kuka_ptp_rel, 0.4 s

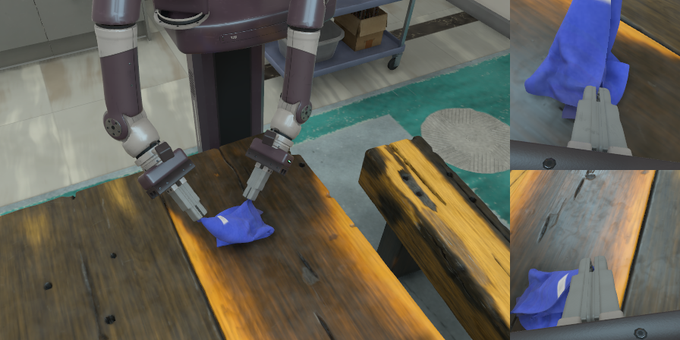R joints 38 32 55 78 104 45 19, 491 -330 156, 69 33 -65, 43 -90 0, 3. L joints -38 45 78 39 147 34 12, 412 -178 55, 36 -68 -64, -88 -47 0, 2. Torso joints 783. Camera 1054 -474 865, -63 30 -72, 43 90 0

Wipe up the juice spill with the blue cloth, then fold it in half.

R: GRIP(0.0)
L: GRIP(0.0)
